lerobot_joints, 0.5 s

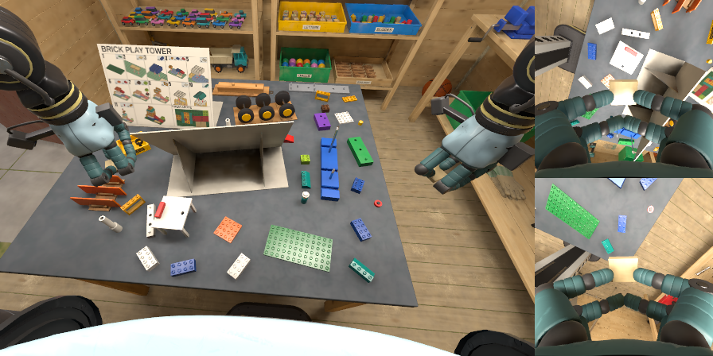R joints 129 74 -116 125 -73 99 -70, 358 -292 1130, -7 -3 -100, 48 -88 -1, 20, tips 19 -18 108, 19 18 108, -19 6 108, -19 -6 108. L joints 89 84 -71 131 -79 98 76, 358 289 1133, 8 -5 -100, 89 46 5, 20, tips 19 18 109, 19 -19 108, -19 -6 108, -19 6 108. Torso joints 779. Base. Head 4 56. Camera 119 4 1467, 56 4 -83, 7 -100 0
{"right_j1.pos": 128.9, "right_j2.pos": 74.1, "right_j3.pos": -115.6, "right_j4.pos": 124.5, "right_j5.pos": -72.9, "right_j6.pos": 98.5, "right_j7.pos": -69.7, "right_grip.pos": 18, "right_thumb_x.pos": 18.6, "right_thumb_y.pos": -18.5, "right_thumb_z.pos": 107.9, "right_index_x.pos": 18.6, "right_index_y.pos": 17.9, "right_index_z.pos": 108.0, "right_middle_x.pos": -18.6, "right_middle_y.pos": 6.4, "right_middle_z.pos": 108.1, "right_ring_x.pos": -18.6, "right_ring_y.pos": -6.1, "right_ring_z.pos": 108.0, "left_j1.pos": 88.6, "left_j2.pos": 83.6, "left_j3.pos": -70.6, "left_j4.pos": 131.2, "left_j5.pos": -79.4, "left_j6.pos": 98.2, "left_j7.pos": 75.8, "left_grip.pos": 18, "left_thumb_x.pos": 18.6, "left_thumb_y.pos": 17.5, "left_thumb_z.pos": 108.9, "left_index_x.pos": 18.6, "left_index_y.pos": -18.7, "left_index_z.pos": 108.1, "left_middle_x.pos": -18.6, "left_middle_y.pos": -6.2, "left_middle_z.pos": 108.3, "left_ring_x.pos": -18.6, "left_ring_y.pos": 5.8, "left_ring_z.pos": 108.4, "t1.pos": 778.8, "forward.pos": 0.0, "left.pos": 0.0, "turn_left.pos": 0.0, "pan.pos": 4.1, "tilt.pos": 56.0}

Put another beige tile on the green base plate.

{"right_j1.pos": 128.9, "right_j2.pos": 74.2, "right_j3.pos": -115.5, "right_j4.pos": 124.7, "right_j5.pos": -72.9, "right_j6.pos": 98.6, "right_j7.pos": -69.6, "right_grip.pos": 5, "right_thumb_x.pos": 18.6, "right_thumb_y.pos": -17.5, "right_thumb_z.pos": 107.6, "right_index_x.pos": 18.6, "right_index_y.pos": 15.0, "right_index_z.pos": 106.2, "right_middle_x.pos": -18.6, "right_middle_y.pos": 4.0, "right_middle_z.pos": 106.7, "right_ring_x.pos": -18.6, "right_ring_y.pos": -3.6, "right_ring_z.pos": 106.5, "left_j1.pos": 88.7, "left_j2.pos": 83.7, "left_j3.pos": -70.6, "left_j4.pos": 131.3, "left_j5.pos": -79.3, "left_j6.pos": 98.2, "left_j7.pos": 75.8, "left_grip.pos": 5, "left_thumb_x.pos": 18.6, "left_thumb_y.pos": 15.0, "left_thumb_z.pos": 107.5, "left_index_x.pos": 18.6, "left_index_y.pos": -15.2, "left_index_z.pos": 106.4, "left_middle_x.pos": -18.6, "left_middle_y.pos": -3.2, "left_middle_z.pos": 106.2, "left_ring_x.pos": -18.6, "left_ring_y.pos": 2.9, "left_ring_z.pos": 106.4, "t1.pos": 778.8, "forward.pos": -29.3, "left.pos": -7.9, "turn_left.pos": 0.0, "pan.pos": 4.1, "tilt.pos": 56.0}
